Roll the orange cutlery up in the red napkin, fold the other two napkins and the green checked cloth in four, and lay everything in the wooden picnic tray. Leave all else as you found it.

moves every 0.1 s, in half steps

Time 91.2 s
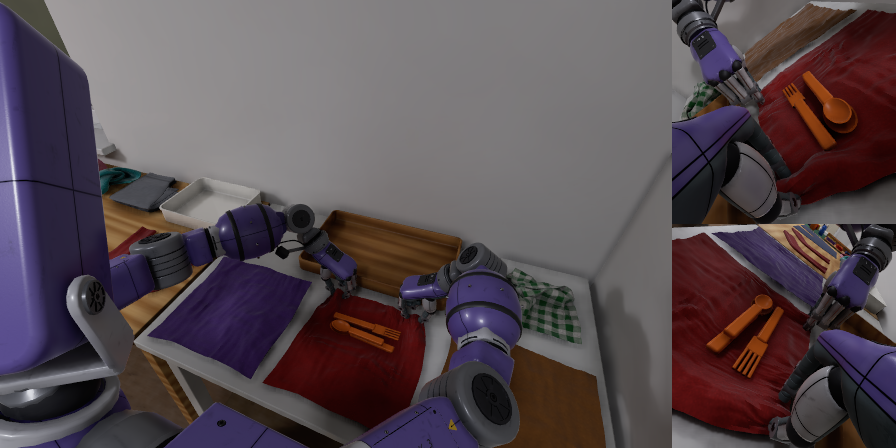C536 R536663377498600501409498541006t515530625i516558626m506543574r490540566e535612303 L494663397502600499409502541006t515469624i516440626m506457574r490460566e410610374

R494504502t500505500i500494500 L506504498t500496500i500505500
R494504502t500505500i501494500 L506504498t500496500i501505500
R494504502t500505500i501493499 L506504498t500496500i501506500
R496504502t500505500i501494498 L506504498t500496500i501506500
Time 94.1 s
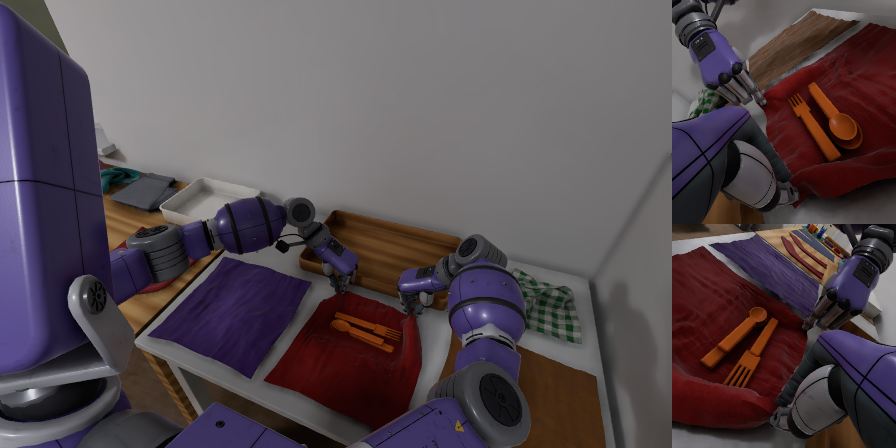C536 R534658377498600501409498541000t515537625i517551625m506545563r490543556e537610301 L495658395502600499409502541000t515463625i517449626m506455563r490457556e409607375

R500494494507500501500 L496494495504500494500
R501492491509500501500 L493492494506500493500
R500488489512502502500 L492488492507500491500
R498486486513502501500 L491486489506500489500
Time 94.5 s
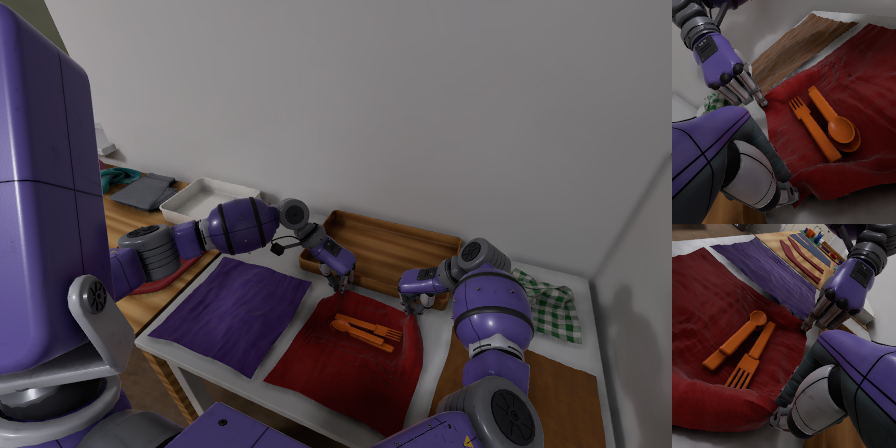C536 R534656376497600507409494541000t515537625i517551625m506545563r490543556e539611296 L494656394507600503409505542000t515463625i517449626m506455563r490457556e403608377

R498484484516500502500 L490486487508498488500
R497486482516500502500 L488486486510498487500
R497488482516502502500 L487488484510500487500
R496490480518502501500 L487490484509500485500
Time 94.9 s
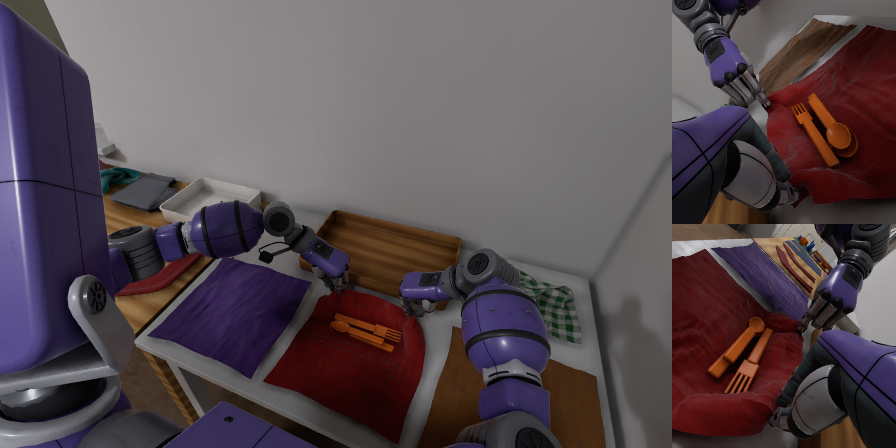C536 R533653372497598519410489541000t515537625i517551625m506545563r490543556e542612286 L492653391517598510410511541000t515462625i517449626m506455563r490457556e393609378

R495492478518502501500 L488492481511498485500
R494494476519502503500 L487494479512498486500
R494496476519502503500 L487498479512498486500
R493498477518504501500 L488498481512496486500e460504497
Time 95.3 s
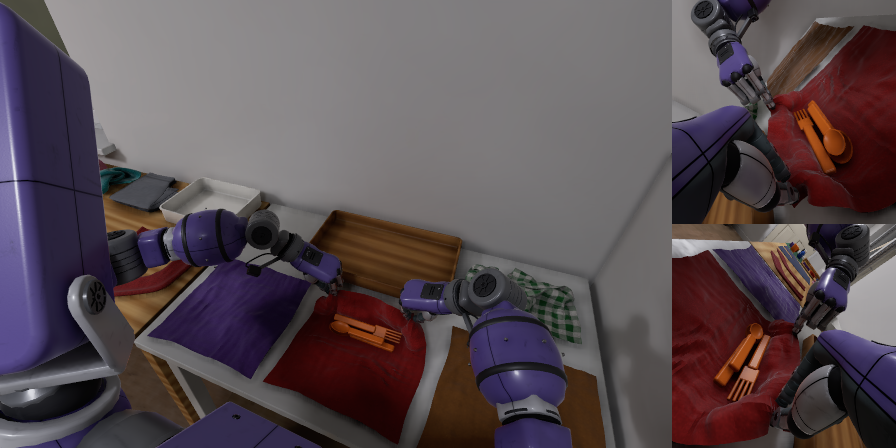C536 R532651368496594533410482541000t515537625i517551625m506545563r490543556e544614274 L490651388527594519411517541000t515462625i517449626m506455563r490457556e384611378

R493500477517504499500 L487500479512496486500
R493502477517502499500 L489502479512498486500
R493506479517502499500 L489506479511498489500
R491508478516504498500 L489506479511496491500
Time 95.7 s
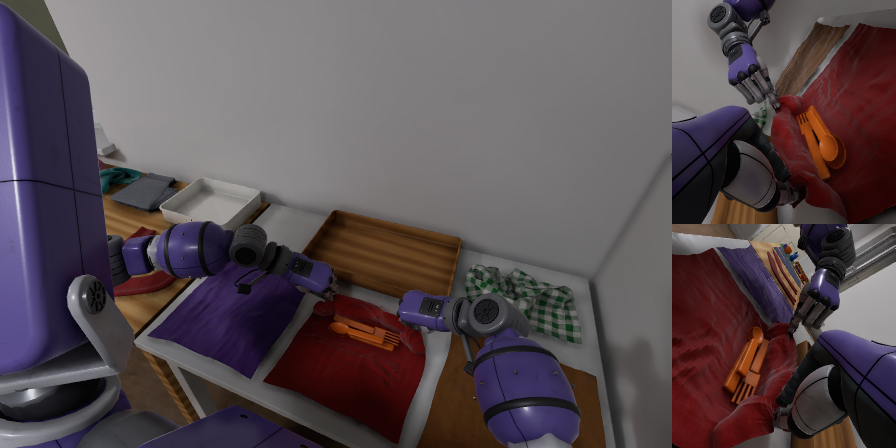C536 R531651364498589545411478540000t515537625i517551625m506545563r490543556e545614263 L487651383535589528411522541000t515462625i517449626m506455563r490457556e376613376

R491508478516504498500 L489508479511496491500
R491506480514504498500 L491506480511496491500
R491506484513502499500 L493506483511498491500
R493504488510502498500 L495506487508498492500
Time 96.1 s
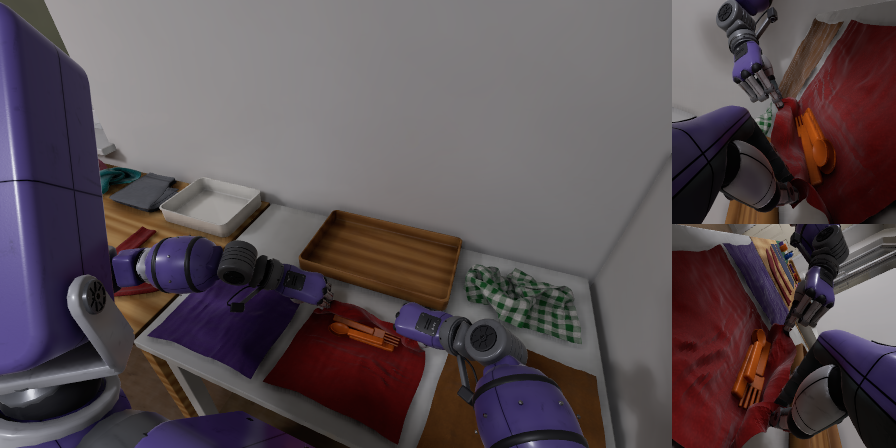C536 R529652360501584554412475540000t515537625i517551625m506545563r490543556e545613254 L486652379540584536412525540000t515462625i517449626m506455563r490457556e372618374

R496504491506502500500 L496504491505498496500
R500502494504502500500 L498502494504498498500e495502498
R498502496
hold
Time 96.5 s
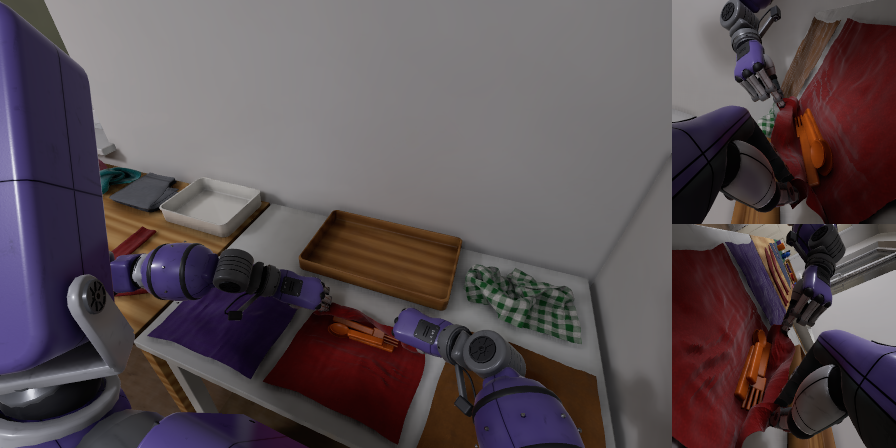C536 R528653358502582557412474540000t515537625i517551625m506545563r490543556e545612251 L485653378542582539412526540000t515462625i517449626m506455563r490457556e370619373

hold
hold
hold
L499502498
R499502498502500499500 L497502497501500497500
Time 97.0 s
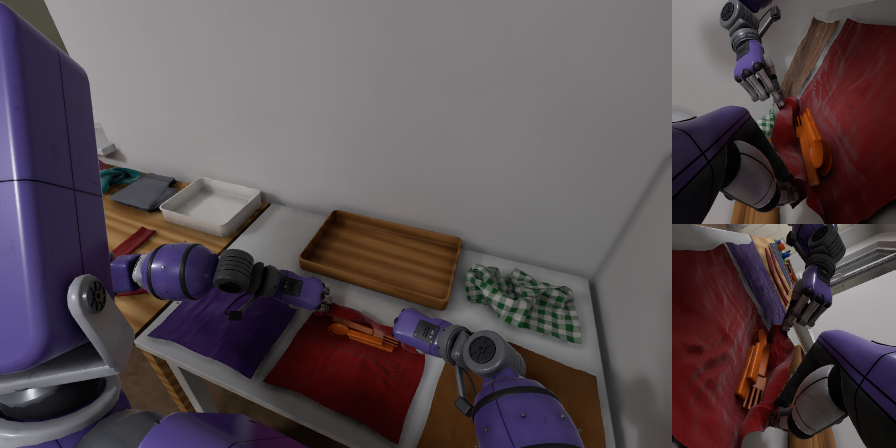C536 R528653358502582557412474540000t515537625i517551625m506545563r490543556e545612251 L485653378542582539412526540000t515462625i517449626m506455563r490457556e370619373

R500504494 L496502495
R499504492503500501500 L495504493501500497500
R498506490504500500500 L494506492503498497500
R498506486504502500500 L491508489502498495500
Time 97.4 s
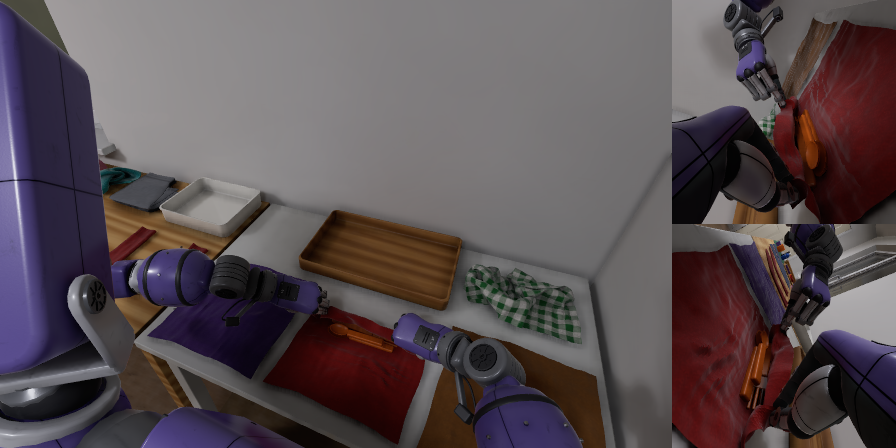C536 R528654357502580560412473540000t515537625i517551625m506545563r490543556e545611249 L484654377543580541412527540000t515462625i517449626m506455563r490457556e369621371

R498508484505502502500 L491506489502500495500
R496508484505502502500 L491508489502500495500
R498508486504502500500 L491508489502498495500
R498508486504500500500 L490508487503498497500
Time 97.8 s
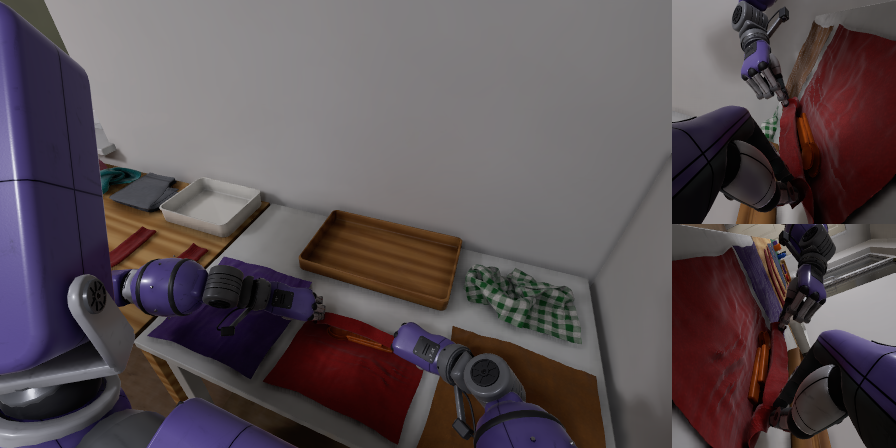C536 R527656353502578562413471540000t515537625i517551625m506545563r490543556e544610245 L482656374546578542413530540000t515462625i517449626m506455563r490457556e365625369

R496510486504500500500 L491508489503498497500
R497510488e499492487 L494510490503498497500
R497510488503502501500e500490489 L494512490
R496512486i505476489 L494512490502500499500
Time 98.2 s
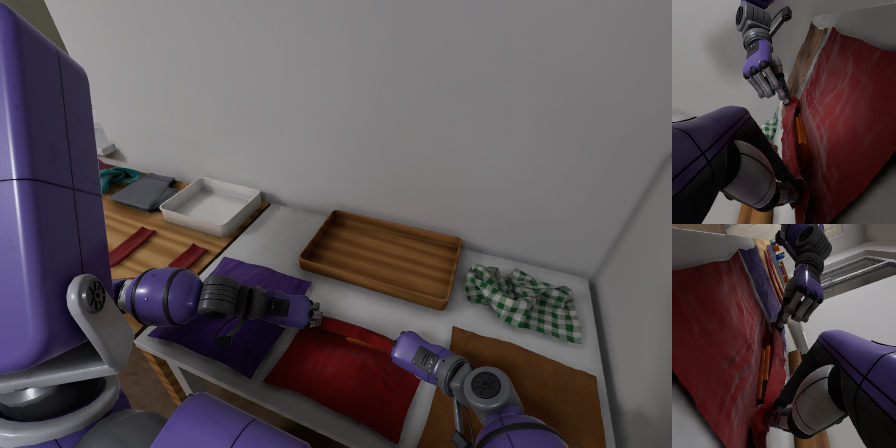C536 R526658351502576564414469540000t515538625i517551625m506545563r490543556e544609242 L480658372547576544413531539000t515462625i517448626m506455563r490457556e363628366

R497512488504500498500 L492510490504500498500
R497510488 L492510490
R498508490 L494508492502498499500
R499506492502502499500 L495508493
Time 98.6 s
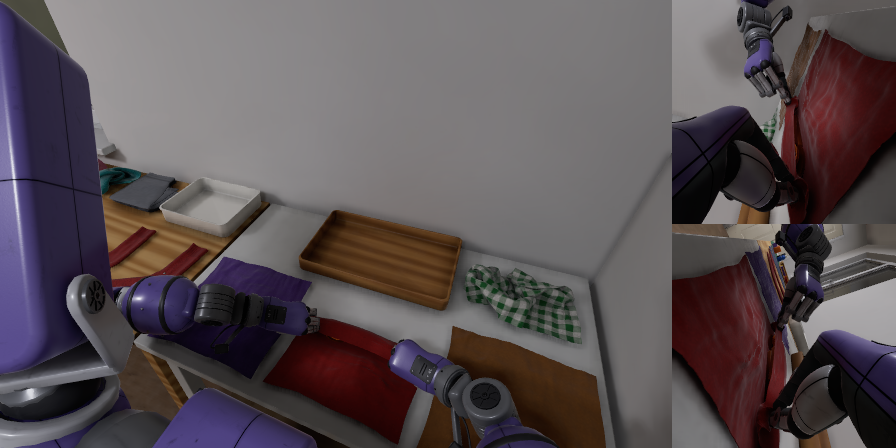C536 R526660349502576566413469539000t515537625i517550625m506545563r490543556e543608240 L479659370548575545414531540000t515462625i517448626m506455563r490457556e362630363

R500504496
R500504496 L497504499
hold
L498502501
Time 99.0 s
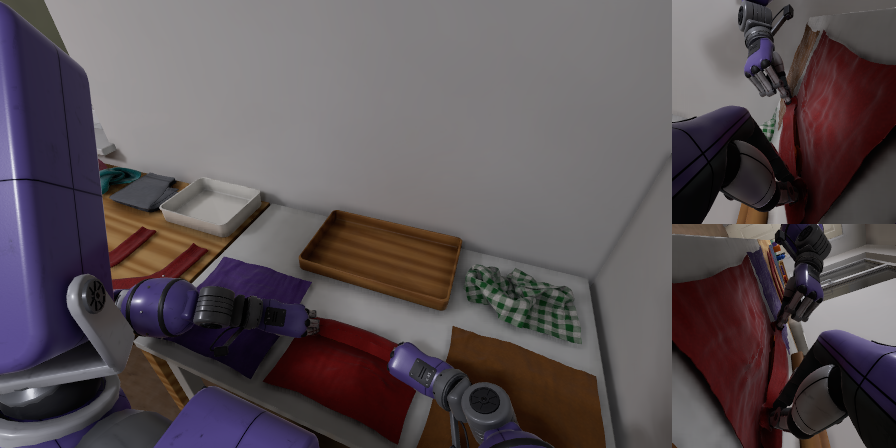C536 R525660348503575566414469539000t515537625i517550625m506545563r490543556e543608239 L479660369548575546414531539000t515462625i517448626m506455563r490457556e361631363

hold
hold
hold
Rt502520492i504480491m500500501r500499501 Lt503478491i504521490m500500501r500500501
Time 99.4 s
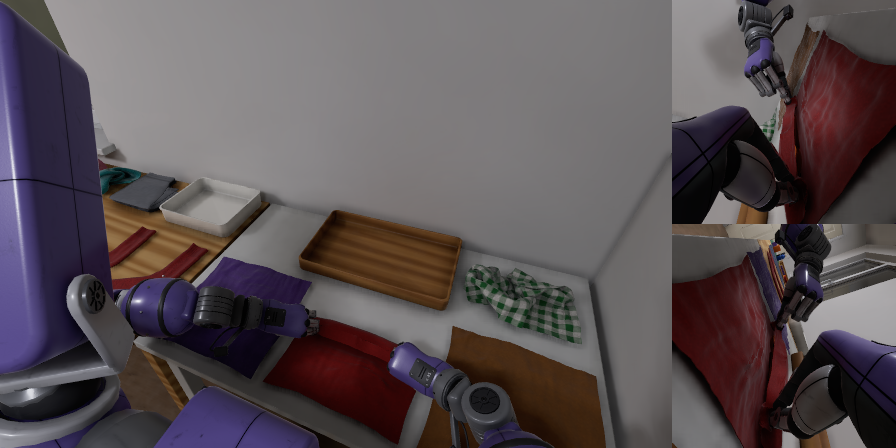C536 R525660348503575566414469539000t515537625i517550625m506545563r490543556e543608239 L479660369548575546414531539000t515462625i517448626m506455563r490457556e361631363

Rt501507496i501495497m500499505r500498504 Lt502492496i501506497m500501505r500502504
Rt500493499i498515501m500499509r500500507 Lt501508499i499489500m500502508r500502508
Rt500487500i498518500m500501507r500498508 Lt501514500i499483500m500500506r500500507
Rt500485501i498519500m500501504r500498506 Lt500516500i498482499m500500506r500501506
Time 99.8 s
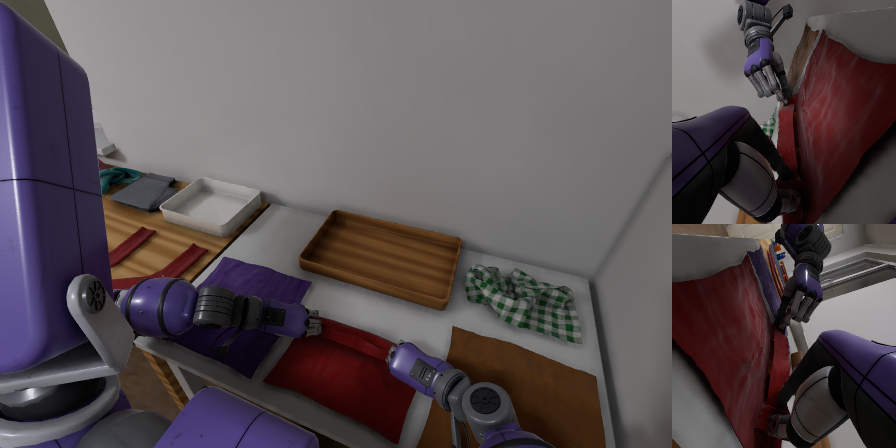C536 R526660348503575566414469540011t515529624i515564626m506545571r490541564e543608239 L479660369548575546413531539010t515471624i516436626m507456570r490458564e361631363

Rt500492501i499509500m500500502 Lt500509500i499490500m500500505
Rt500498500i500502500 Lt500502500i500498500m500500503
Rm500500501r500500501 Li500501500
Rm500500501
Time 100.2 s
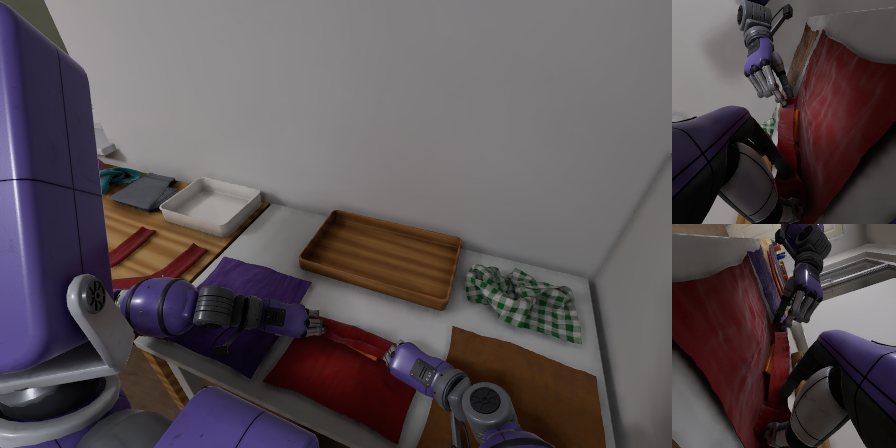C536 R526660348503575566414469540018t515524624i515570626m506544573r490540566e543608239 L479660369548575546413531539017t515476624i515430625m507456574r490460566e361631363

hold
Rm500499501
Rm500499501
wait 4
R500498500 L500498500
R500496500497498499500 L499496498499502503500
R502492499493498499500 L497492499496502506500
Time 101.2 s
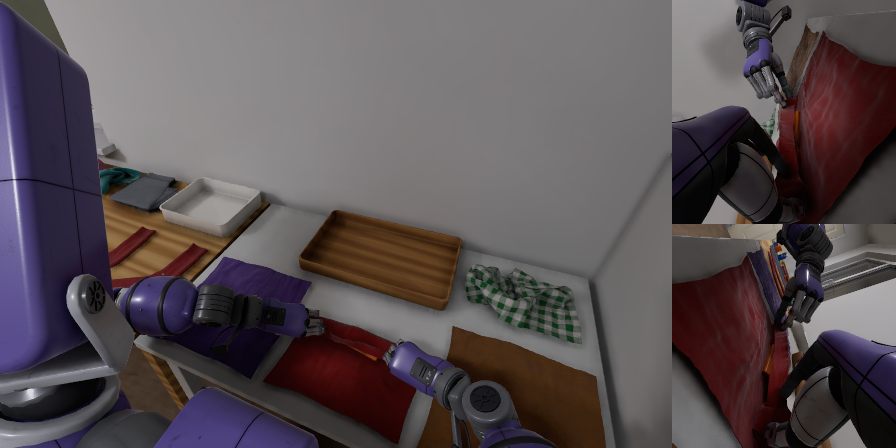C536 R526660348503576565413470539017t515524624i515570626m506543574r490540566e543608239 L479660369547576545413530540017t515476624i515431625m507456574r490460566e361631363

R501488497488498498500 L496488500495502509500
R500484496487496499500 L496484500492504512500
R500480496484496498500 L497480499491504515500
R501480493481496497500 L495478498489504515500
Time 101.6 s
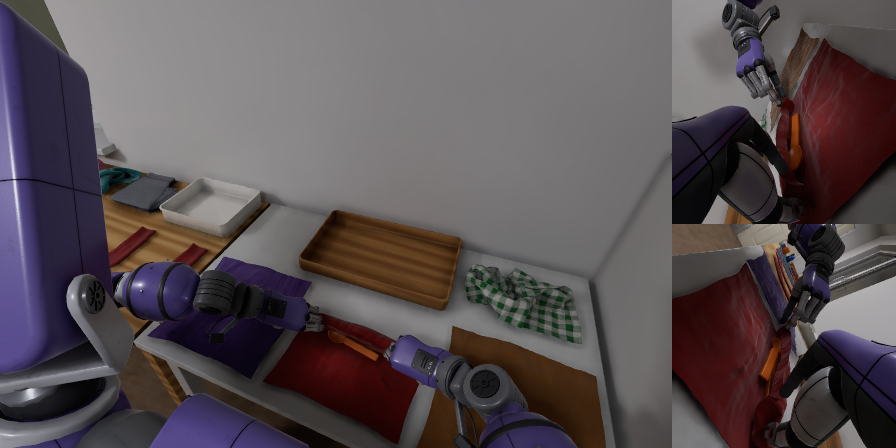C536 R526656347503582557412475540017t515524624i515570626m506543574r490540566e545604241 L478656369541583539412524540017t515476624i515431625m507456574r490460566e363625368

R501478491480496498500 L493476494487504516500
R500476489478496499500 L492476490485504517500
R499474487476496499500 L491476489485504517500
R498474486477496501500 L491474489485504517500
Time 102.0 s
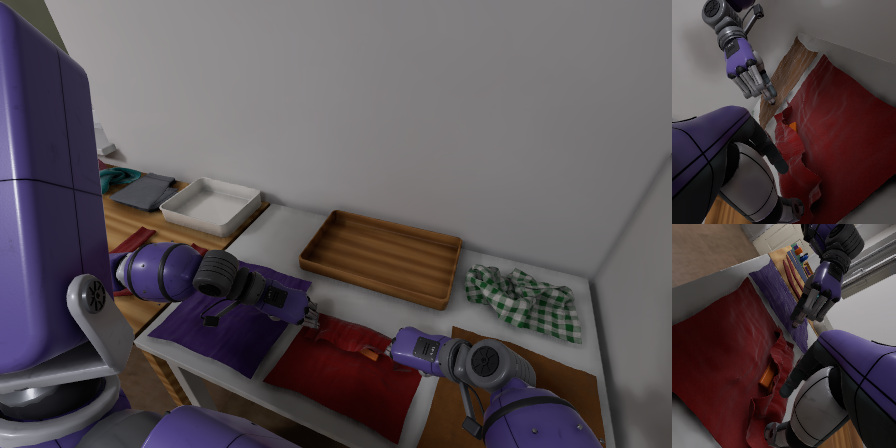C536 R526651343502591542411483541017t515524624i515570626m506543574r490540566e546601243 L475652366531590529410517541017t515476624i515431625m507456574r490460566e366617373

R495474483477496501500 L490474487484504518500
R497474482476496499500 L490474487484504520500
R497476482476496499500 L490474487484502518500
R496480486480498500500 L493478488486502514500
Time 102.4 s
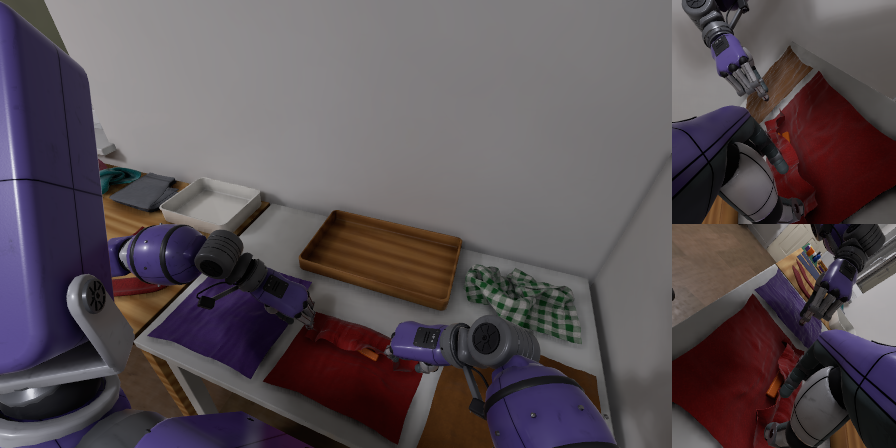C536 R525646339501597526409490541017t515524624i515570626m506543574r490540566e547601246 L472646363519597518409510541017t515476624i515431625m507456574r490460566e369611376

R495484489485498500500 L494484490490502513500
R497488493489500500500 L495490493493500509500
R500492496492500501500 L498492496493500505500
L499496498
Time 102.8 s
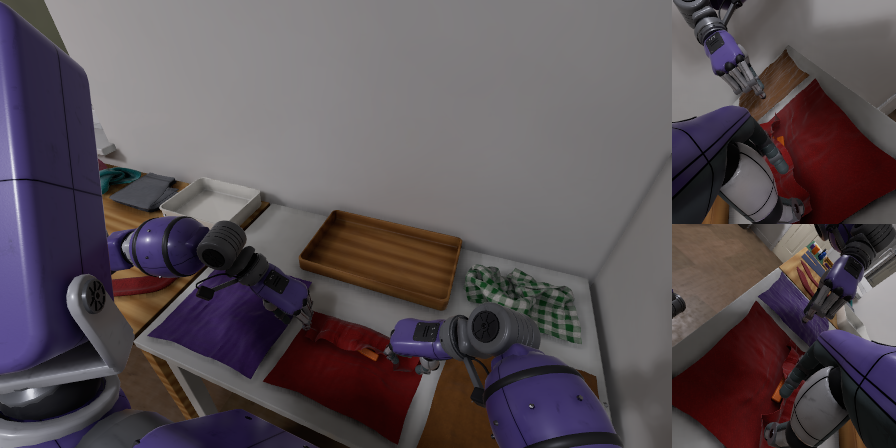C536 R525644337501598519409493542017t515524624i515570626m506543574r490540566e547601248 L471644361514598513409507541017t515476624i515431625m507456574r490460566e371609377

hold
hold
R497502497t500498500i500502500 L498502496t500503500i500498500
R495504493498500501500 L497504493499498503500
R490504487496502500500t500498500 L495506487497498503500
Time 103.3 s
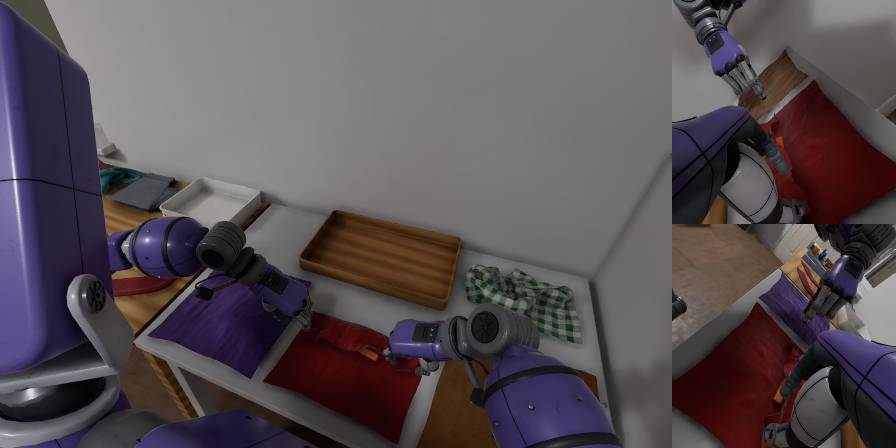C536 R524645337501598518409493542019t515523624i515571626m506543574r490540566e547601248 L471644361513598512409507541020t515478624i515429625m507456574r490460566e371609377

R486506482494502500500 L494508481497496503500e498498501
R484510476494504500500 L491510473495496504500
R479514472492504501500 L489512470493494505500
R478514468490504502500 L488514466492494506500
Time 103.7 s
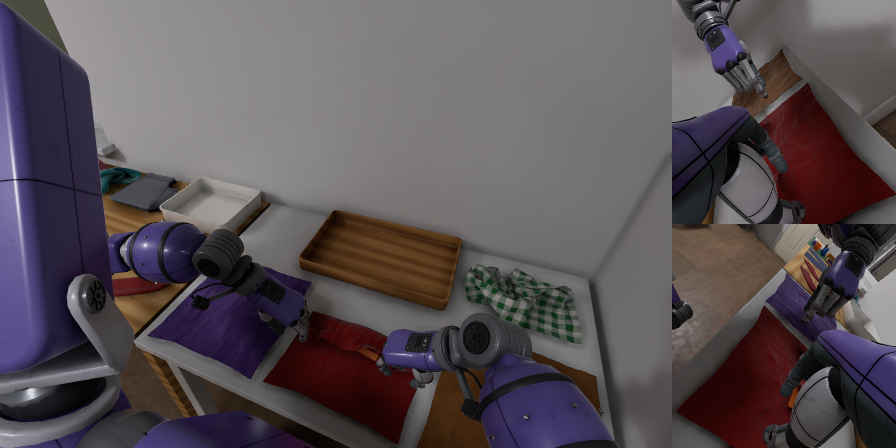C536 R520647331501599513410495544020t515522624i515571626m506543574r490540566e547598245 L469647355509599509407505538021t515478624i515429625m507456574r490460566e371609377

R476514469491504504500 L488514466492494506500
R476514469491504504500 L487514464492494506500
R476516469490504502500 L487516464492494506500
R480516474490504502500 L489516470492494506500
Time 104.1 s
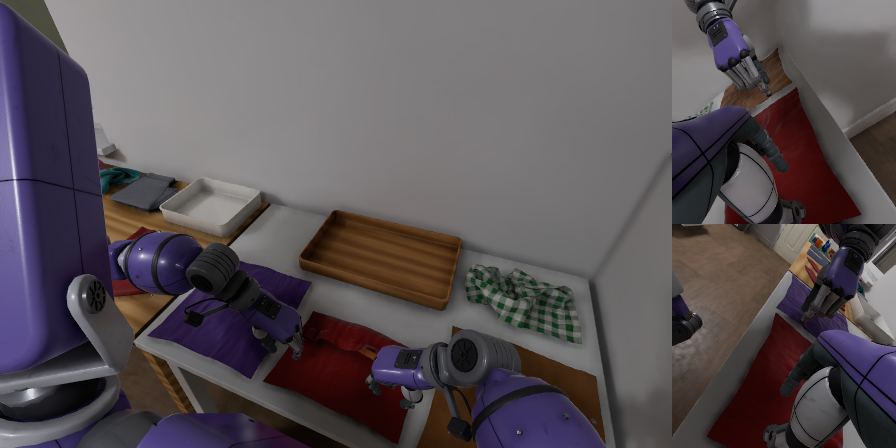C536 R516649325499600507412496547020t515522624i515571626m506543574r490540566e547594241 L466649348505600504406504534021t515478624i515429625m507456574r490460566e371612376

R484516476492504501500 L492516475493496505500
R486518482 L493518479495498504500
R490518487496502502500 L493518483496498502500
R494520492 L496520491
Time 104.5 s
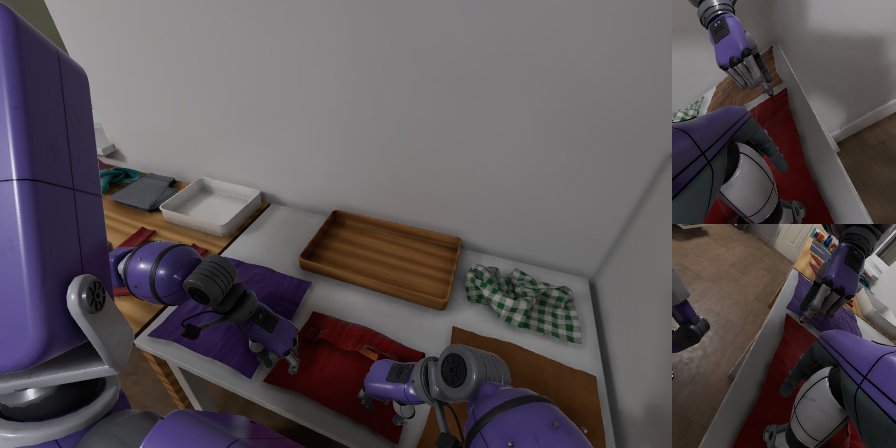C536 R512654320498600501413498549020t515522624i515571626m506543574r490540566e546592239 L464654343502600499405502531021t515478624i515429625m507456574r490460566e371615375

R498520494 L498522494
R498520496 L498520496
R498520496 L499518498
R499518498 L499518498
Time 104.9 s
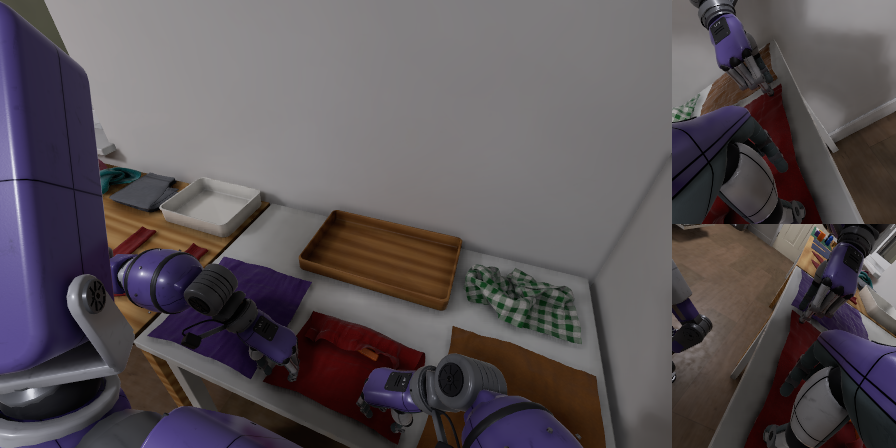C536 R511658319498600501413498549020t515522624i515571626m506543574r490540566e546593239 L464658342502600499405502530021t515478624i515429625m507456574r490460566e370617374

R499514498 L499514498
R499510498 L499510498
hold
R500502500 L500502500
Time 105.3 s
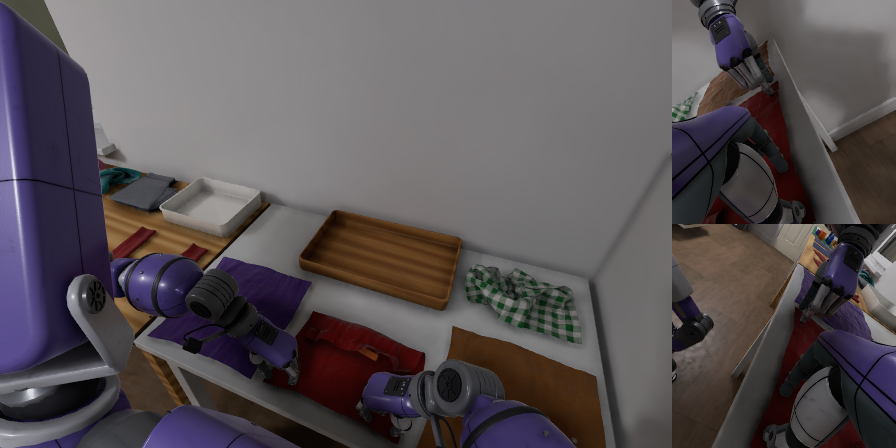C536 R511660319498600501413498549020t515522624i515571626m506543574r490540566e546593239 L464660341502600499405502530021t515478624i515429625m507456574r490460566e370618373

hold
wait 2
R500502500 L500502500
R500504500 L500506500
R500508500 L500508500
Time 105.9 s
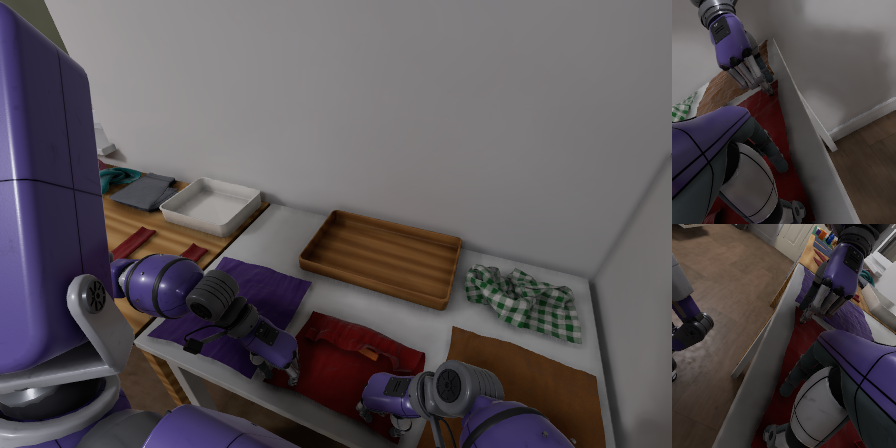C536 R511661319498600501413498549020t515522624i515571626m506543574r490540566e546594239 L464661341502600499405502530021t515478624i515429625m507456574r490460566e369619373

R500510500 L500510500
R500510500 L500510500
R500510500 L500510500
R500508500 L500508500e501496502
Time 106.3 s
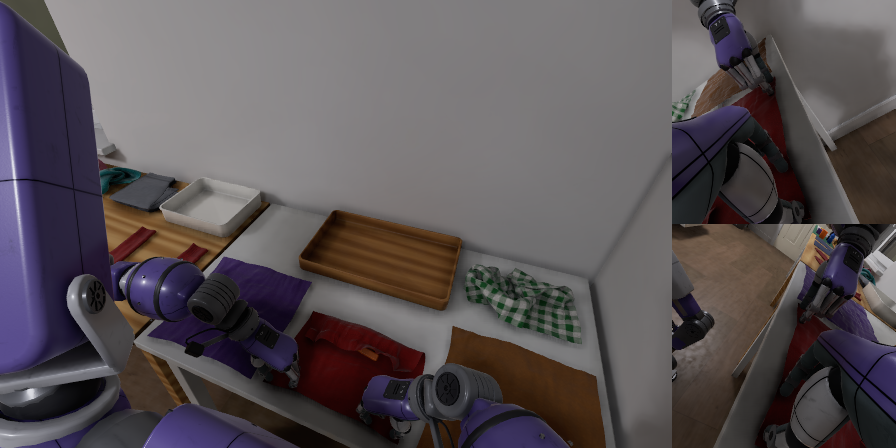C536 R511663319498600501413498549020t515522624i515571626m506543574r490540566e546595240 L464663341502600499405502530021t515479624i515429625m507456574r490460566e369620372

R500506500 L500506500
hold
hold
R496502502t500505500i500494500 L502504499t500494500i500504500
R494502502 L504504498
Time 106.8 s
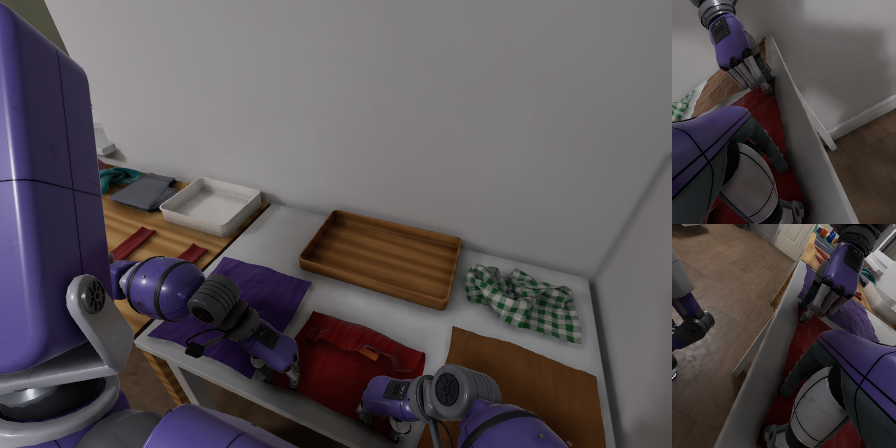C536 R511663319498600501413498550019t515523624i515570626m506543574r490540566e546595240 L464663341502600499405502530021t515479624i515430625m507456574r490460566e370619373

R494502502i500494500 L506504498
R495502504t500504500i500494500 L506504500t500494500i499504500
R495502504t500504500i500494500 L506504500
R494502502i500494500 L506504500t500494500i500504500
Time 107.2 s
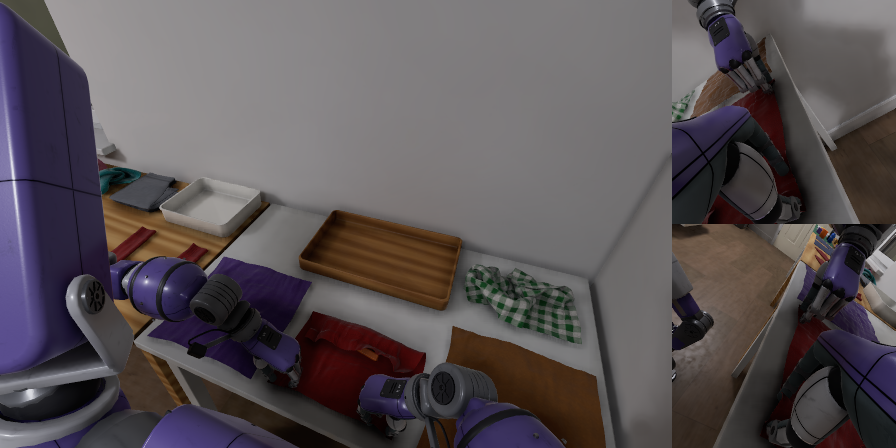C536 R510663320498600501413498550010t515528624i515562626m506543574r490540566e546596240 L465663341502600499405502530013t515474625i515434625m507456574r490460566e371619373

R494502502t501504500i501494500 L506504498t500494499i500504500
R494502502t501504500i501494500 L506504498t500493499i500504500
R495502504t501504500i501493500 L507504497500500500500i500504500
R495502504t500505500i501493499 L507504497t501495500i501505500
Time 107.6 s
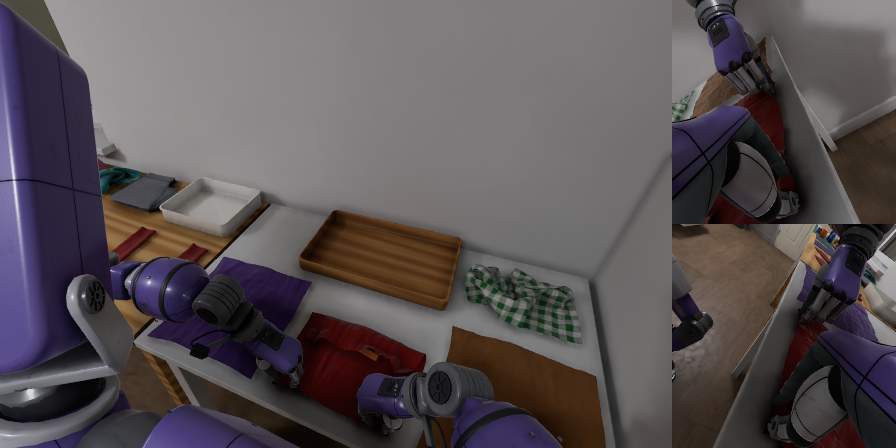C536 R509663320498600501413498549003t515531624i516556626m506543574r490540566e546597241 L466663341502600499405502530006t514468624i515439625m507456574r490460566e372620373

R494502502t500505500i501493498 L506504500i501505500
R494504502t500504500i501492498 L506504500t500495500i500505500
Rt501509497i501491497m500500499r500500499 Lt500494500i500505500
R498502501t502516494i503485494m500500497r500500497 Lt500494500i500505500
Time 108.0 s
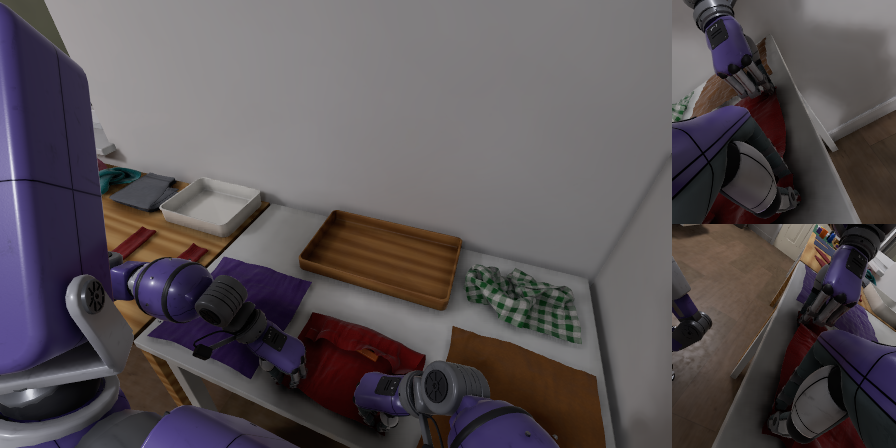C536 R508663321498600501413498549000t515534625i517549625m506543574r490540566e546598241 L467663340502600499405502530000t515465625i516445626m507456574r490460566e374620373

R498502501t502522491i504480490 Lt500493499i501505499
R498502501t502521492m500500497r500500497 Lt500492499i501506499
Rm500500497r500500497 Lt500492499
Rm500500497r500500497 Lt500492499
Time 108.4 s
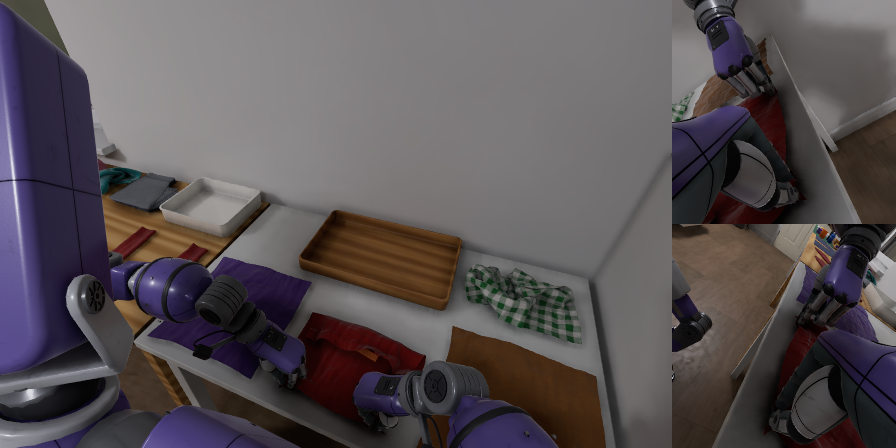C536 R508664321498600501413498549000t515535624i517547624m506543570r490540563e546599241 L467663340502600499405502530000t515462625i517448626m507456574r490460566e374620373

Rm500500497r500500497 Lt501493498
Rm500500497r500501497 L500506500t501484494i502514495m500500498r500500498
Rm500500497r500501497 Lt503477491i504521491m500500497r500500497
Rm500500497 Lt503474489i504523489m500500497r500500497
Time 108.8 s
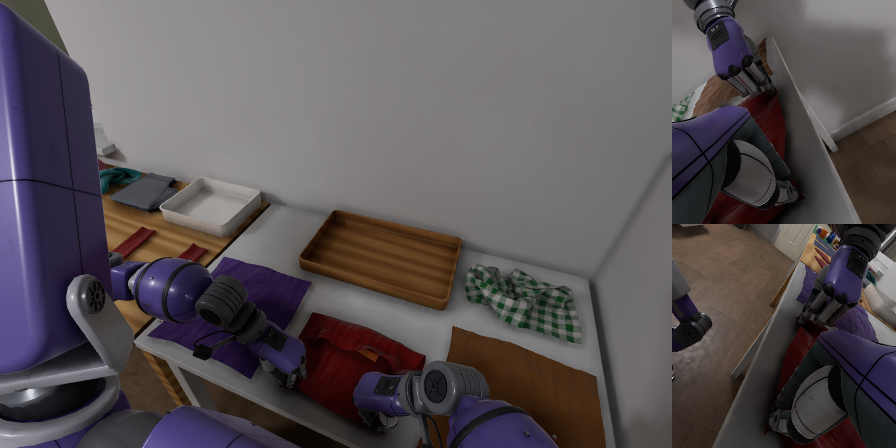C536 R508664321498600501413498549000t515536624i517548624m506543566r490541558e546599241 L467663340502600499405502530000t514461625i517449626m507456572r490460564e374620373

Rr500501498 Lm500500497r500500497
Rm500501498 Lm500500497r500500497
Rr500501499 Lm500500497r500500497
Rm500501499r500502499e497514497 Lm500500497r500500497
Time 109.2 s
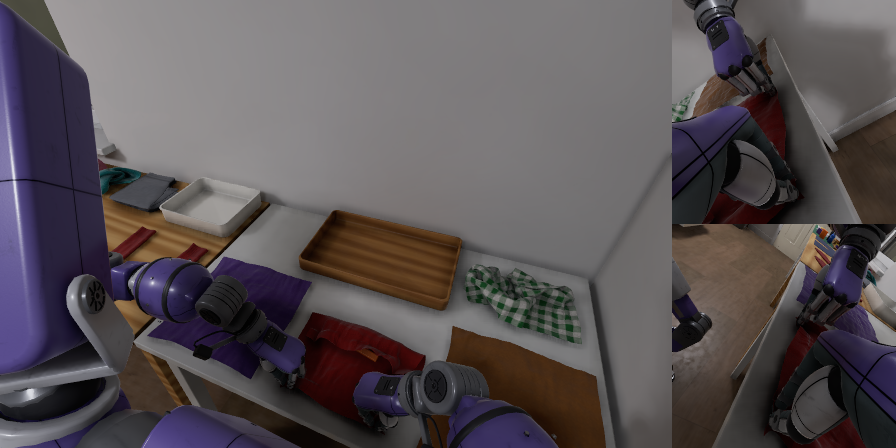C536 R508664321498600501413498549000t515536624i517548624m506544563r490542556e546599241 L467663340502600499405502530000t515461625i518448626m507456568r490460560e374620373

Re493526494 Lm500500497r500499497
Re491530493 Lm500500497
Re488536492 Lm500500497r500499498
Re484546494 Lr500499499
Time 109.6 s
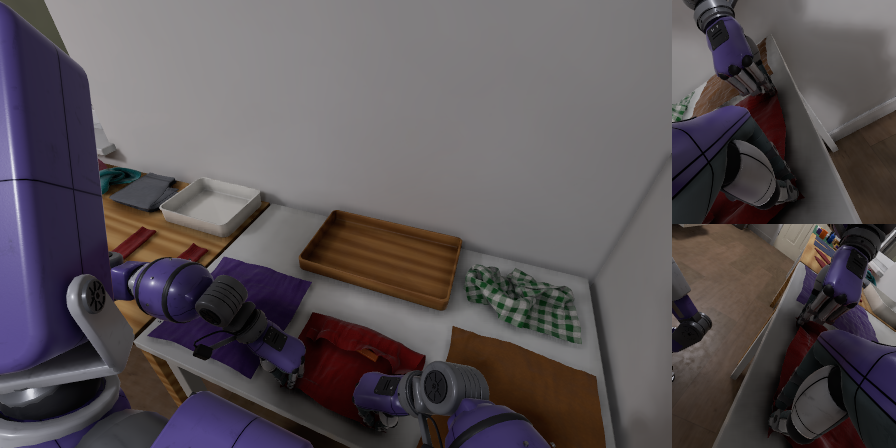C536 R508664321498600501413498549000t515536624i517547624m506545563r490544555e544605240 L467663340502600499405502530000t515461625i518448626m507456565r490459557e374620373

Re482552493 Lm500499498r500499499
Re476558495 Lr500499499
Re477552497 Lr500499499
hold
